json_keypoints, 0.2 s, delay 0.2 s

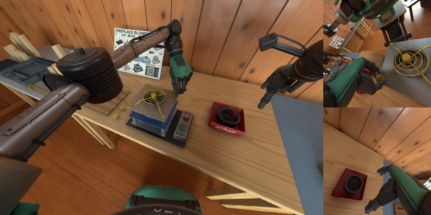R 439 -322 227, 0 0 -100, 82 -57 0, 96, tips 15 -12 123, 23 106 124, 6 106 126, -10 40 66, -22 39 60. L 526 -31 168, 0 -2 -100, 90 44 -1, 18, tips 16 -31 124, 24 -65 125, 6 -63 124, -10 -43 56, -22 -42 51. Base. Head 4 41. Camera 144 6 481, 65 5 -75, 7 -100 -1
{"right": {"points": [439.3, -322.2, 347.3, 391.1, -289.4, 227.4, 486.4, -355.6, 227.2], "thumb": [15.4, -12.3, 123.0], "index": [23.4, 106.0, 124.1], "middle": [6.1, 106.2, 125.5], "ring": [-9.9, 40.1, 65.9], "little": [-21.5, 38.7, 59.8]}, "left": {"points": [526.1, -28.8, 288.0, 543.2, -23.0, 167.8, 509.4, -39.6, 168.1], "thumb": [15.5, -31.0, 124.2], "index": [24.1, -64.6, 125.2], "middle": [6.4, -62.8, 124.3], "ring": [-10.3, -42.7, 55.8], "little": [-21.8, -41.7, 51.3]}, "base": [0.0, 0.0, 0.000], "head": [0.070, 0.717]}

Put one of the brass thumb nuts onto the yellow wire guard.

{"right": {"points": [438.4, -322.2, 347.7, 390.3, -289.4, 227.8, 485.6, -355.5, 227.6], "thumb": [15.5, -12.4, 123.2], "index": [23.4, 106.0, 124.2], "middle": [6.0, 106.7, 125.5], "ring": [-9.9, 40.0, 65.9], "little": [-21.3, 38.6, 59.8]}, "left": {"points": [523.8, -28.9, 287.5, 535.5, -25.4, 167.6, 513.7, -33.3, 167.5], "thumb": [18.9, -49.1, 118.3], "index": [22.3, -55.2, 122.4], "middle": [6.4, -60.1, 123.0], "ring": [-10.6, -42.3, 56.1], "little": [-21.4, -41.7, 51.4]}, "base": [-0.1, 0.1, 0.000]}
